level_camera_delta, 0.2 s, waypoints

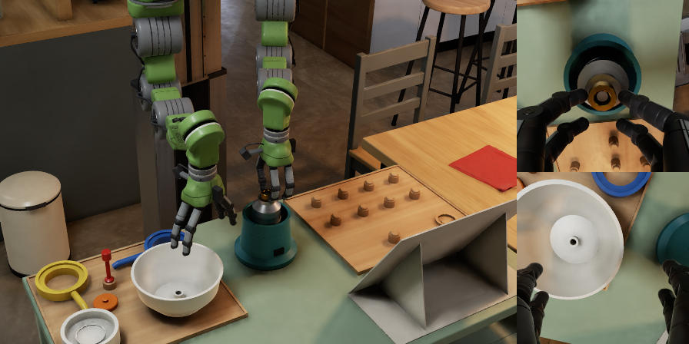R -102 961 1291, 0 100 0, 66 0 75, 126, tips 18 -74 147, 18 74 147, -18 74 147, -18 -74 147. L 56 963 1462, 0 100 0, -37 0 93, 32, tips 18 24 146, 18 -24 146, -18 -24 147, -18 24 146. Base. Camera 1144, 1 53 85, 100 -2 0

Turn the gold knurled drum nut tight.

R501499500500501500500r500500500 L499499499500500500476t500487497i500518495m500519494r500482494 B500501500
